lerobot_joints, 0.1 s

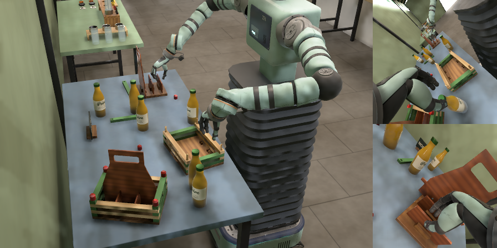R joints 10 77 -44 102 42 -33 60, 391 -431 83, 0 0 -100, 100 1 0, 20, tips 13 22 104, 18 55 105, 3 55 105. L joints 31 83 -40 100 137 -69 -45, 401 348 243, 0 0 -100, -27 96 0, 34, tips 13 -16 105, 18 -62 106, 4 -63 106. Torso joints 377. Base. Camera 802 1418 1019, -24 -81 -54, -96 29 -1
{"right_j1.pos": 9.9, "right_j2.pos": 77.3, "right_j3.pos": -44.4, "right_j4.pos": 101.6, "right_j5.pos": 42.4, "right_j6.pos": -33.1, "right_j7.pos": 59.9, "right_grip.pos": 25, "right_thumb_x.pos": 13.1, "right_thumb_y.pos": 22.4, "right_thumb_z.pos": 104.1, "right_index_x.pos": 17.7, "right_index_y.pos": 55.3, "right_index_z.pos": 105.4, "right_middle_x.pos": 3.1, "right_middle_y.pos": 55.3, "right_middle_z.pos": 105.1, "left_j1.pos": 31.0, "left_j2.pos": 83.3, "left_j3.pos": -39.6, "left_j4.pos": 99.9, "left_j5.pos": 136.9, "left_j6.pos": -69.5, "left_j7.pos": -44.9, "left_grip.pos": 42, "left_thumb_x.pos": 12.5, "left_thumb_y.pos": -15.9, "left_thumb_z.pos": 104.6, "left_index_x.pos": 17.6, "left_index_y.pos": -62.2, "left_index_z.pos": 105.5, "left_middle_x.pos": 3.8, "left_middle_y.pos": -62.8, "left_middle_z.pos": 105.7, "t1.pos": 376.8, "forward.pos": 0.0, "left.pos": 0.0, "turn_left.pos": 0.0}

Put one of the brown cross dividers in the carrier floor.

{"right_j1.pos": 9.5, "right_j2.pos": 75.2, "right_j3.pos": -44.6, "right_j4.pos": 99.5, "right_j5.pos": 40.7, "right_j6.pos": -32.3, "right_j7.pos": 59.3, "right_grip.pos": 17, "right_thumb_x.pos": 13.1, "right_thumb_y.pos": 26.4, "right_thumb_z.pos": 104.1, "right_index_x.pos": 17.7, "right_index_y.pos": 50.3, "right_index_z.pos": 105.4, "right_middle_x.pos": 3.1, "right_middle_y.pos": 50.3, "right_middle_z.pos": 105.1, "left_j1.pos": 30.9, "left_j2.pos": 83.3, "left_j3.pos": -39.6, "left_j4.pos": 99.9, "left_j5.pos": 136.9, "left_j6.pos": -69.5, "left_j7.pos": -44.9, "left_grip.pos": 43, "left_thumb_x.pos": 12.4, "left_thumb_y.pos": -16.0, "left_thumb_z.pos": 104.6, "left_index_x.pos": 17.6, "left_index_y.pos": -62.1, "left_index_z.pos": 105.5, "left_middle_x.pos": 3.8, "left_middle_y.pos": -62.9, "left_middle_z.pos": 105.7, "t1.pos": 376.8, "forward.pos": 0.0, "left.pos": 0.0, "turn_left.pos": 0.0}
